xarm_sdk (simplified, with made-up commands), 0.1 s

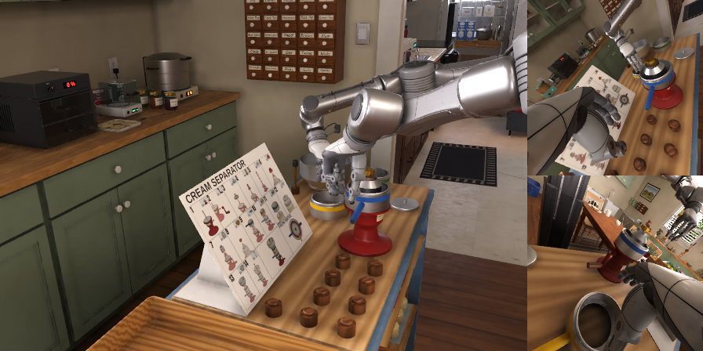R 689 -94 107, -7 7 -100, -62 78 10, 104, tips 7 -24 126, 25 126 126, 7 127 127, -11 127 122. L 528 311 269, 0 1 -100, -76 64 0, 39, tips 14 -23 134, 26 -79 136, 7 -79 135, -11 -43 71. Base. Camera 267 1254 679, 41 -84 -35, -90 -43 -2
right.set_servo_cartesian([688.6, -94.3, 107.2, 174.3, -0.5, -141.1])
right.set_gripper_position(850)
right.move_thumb(7.0, -24.5, 126.3)
right.move_index(24.8, 126.4, 125.9)
right.move_middle(6.6, 127.0, 126.5)
right.move_ring(-11.0, 127.3, 122.2)
left.set_servo_cartesian([527.5, 310.8, 269.3, 179.9, 0.4, -130.1])
left.set_gripper_position(321)
left.move_thumb(14.1, -23.4, 133.7)
left.move_index(25.5, -79.0, 135.5)
left.move_middle(6.6, -78.6, 135.1)
left.move_ring(-10.7, -43.1, 70.9)
base.move(0.0, 0.0, 0.0)

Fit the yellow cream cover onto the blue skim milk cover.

right.set_servo_cartesian([694.9, -99.3, 94.7, 174.8, -0.1, -144.6])
right.move_thumb(7.5, -23.9, 125.8)
right.move_index(24.5, 127.1, 125.3)
right.move_ring(-11.0, 127.1, 122.3)
left.set_servo_cartesian([527.7, 310.8, 269.5, 179.9, 0.4, -130.1])
left.move_thumb(14.4, -23.3, 133.7)
left.move_index(25.5, -78.3, 134.7)
left.move_middle(6.6, -78.6, 135.0)
left.move_ring(-10.7, -43.1, 70.5)
base.move(0.1, 0.1, 0.0)
